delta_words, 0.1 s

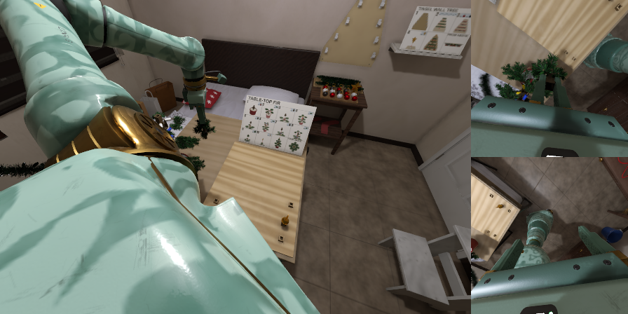R 398 169 -96, 0 100 0, 56 0 -83, 110. L -122 382 527, 2 100 0, 6 -1 -100, 16. Base. Head 56 49. Camera 819, 0 75 66, 100 0 0

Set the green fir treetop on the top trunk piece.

R right 0 L left 55 up 33 away 19 cw 10 tipleft 1 close 16 B500500500
